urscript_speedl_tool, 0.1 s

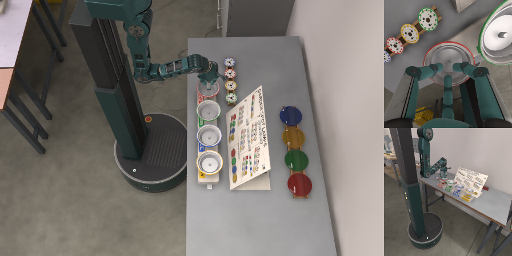R 43 1588 1098, 1 100 2, -87 2 -49, 23, tips 0 -20 152, 17 10 152, -17 10 152. Base. Camera 1741, -2 88 47, 100 3 0

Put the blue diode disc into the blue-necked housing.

speedl(in_tool([-0.020, -0.152, -0.044, 0.08, 0.03, -0.41]), a=5)
rq_move(172)
set_thumb([0.000, -0.057, -0.005])
set_index([0.052, 0.023, -0.002])
set_middle([-0.049, 0.021, -0.004])
set_base([0.000, 0.000, 0.00])
